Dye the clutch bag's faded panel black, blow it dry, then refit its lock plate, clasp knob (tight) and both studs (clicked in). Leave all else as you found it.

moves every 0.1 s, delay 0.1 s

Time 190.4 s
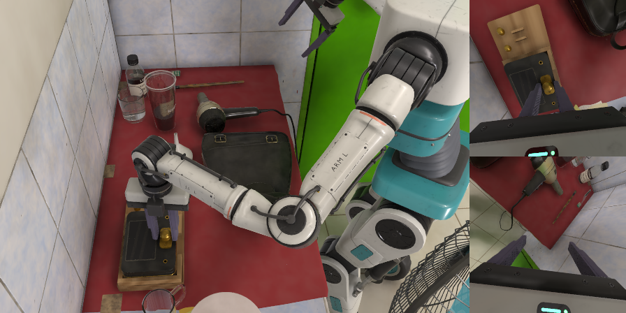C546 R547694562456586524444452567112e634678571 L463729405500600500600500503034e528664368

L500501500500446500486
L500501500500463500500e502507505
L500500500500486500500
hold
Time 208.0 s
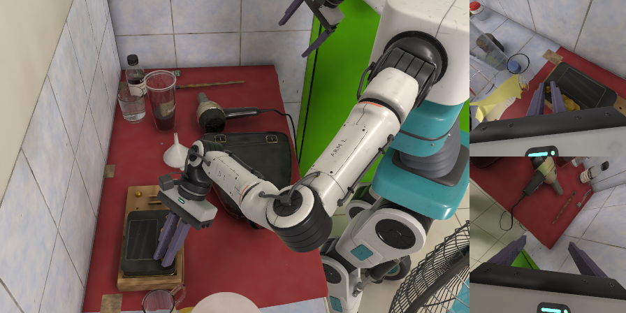C546 R547694562456586524444452567112e634678571 L462729388462582457426500567016e528649359

L500501500500500500508
hold
hold
hold
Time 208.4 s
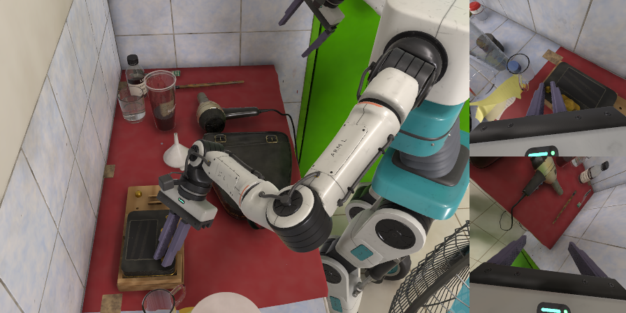C546 R547694562456586524444452567112e634678571 L463729388462582457426500567022e528649359

hold
L500499500500500500503
L500494500
L499489501
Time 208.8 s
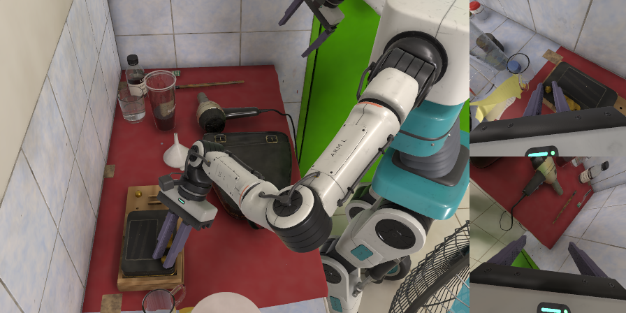C546 R547694562456586524444452567112e634678571 L463729388462582457426500567024e528649359

L496484506501502500500
L492482513501505499500
L484486524501510499500
L478492534501514499500
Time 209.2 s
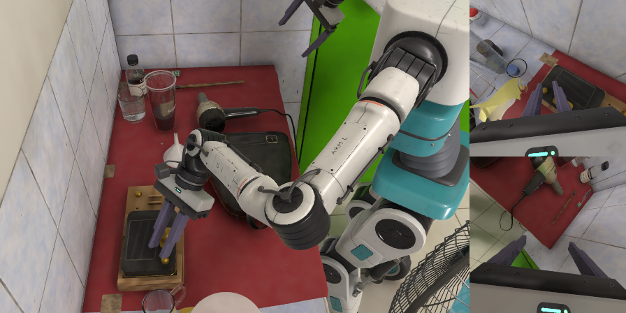C546 R547694562456586524444452567112e634678571 L460722393460583460430500571027e527646358

L475497539501515499500
L476500542501516499500
L478502544500517499500
L481503545500517500500
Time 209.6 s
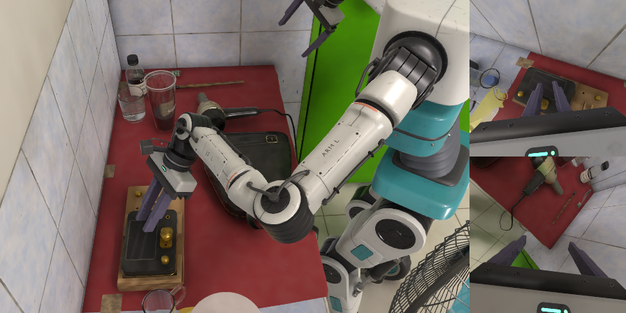C546 R547694562456586524444452567112e634678571 L450721410454584471448501586027e523654366

L482504545501517501500
L482504546501517502500
L483506546500517502500
L485508544500517502500
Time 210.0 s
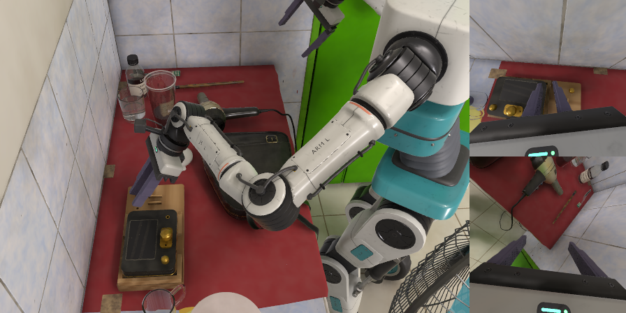C546 R547694562456586524444452567112e634678571 L442723430447583484472500596027e518661376

L489511537500515502500
L494514529500512502500
L497511518500508501500
L499507509501504500500
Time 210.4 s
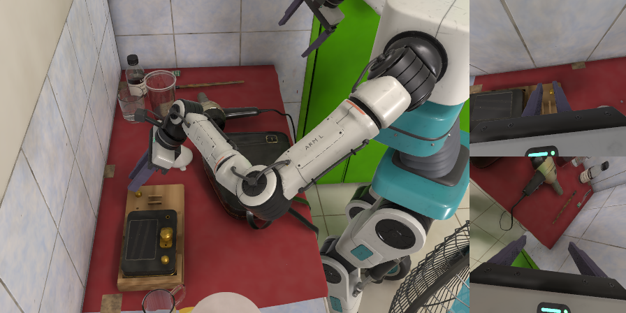C546 R547694562456586524444452567112e634678571 L438728445443582495492500600027e516665385

hold
L501501501500501500500
hold
hold
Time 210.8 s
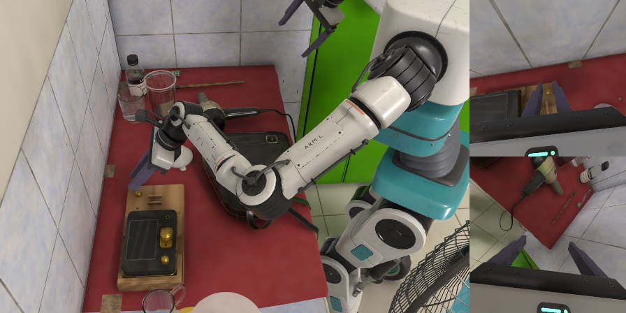C546 R547694562456586524444452567112e634678571 L437730447443582497495500600027e516666386

hold
L500505499
L500510499
L500516499
